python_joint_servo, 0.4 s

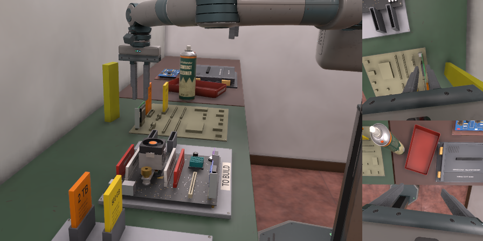R joints 103 59 -86 125 -75 99 -113, 475 -297 270, 0 0 -100, 0 -100 0, 128. L joints 90 41 -96 82 -90 84 -41, 692 303 106, 0 0 -100, 99 13 0, 25. Torso joints 783. Base. Camera 265 1342 411, 25 -91 -33, -96 -27 3
right.servo_j([1.803, 1.029, -1.495, 2.176, -1.315, 1.725, -1.970])
right.gripper.move(0.128)
left.servo_j([1.562, 0.722, -1.676, 1.439, -1.567, 1.459, -0.720])
left.gripper.move(0.025)
torso.move(0.783)
base.move(0.000, 0.000, 0.000)

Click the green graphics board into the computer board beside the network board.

left.servo_j([1.518, 0.715, -1.685, 1.423, -1.593, 1.417, -0.725])
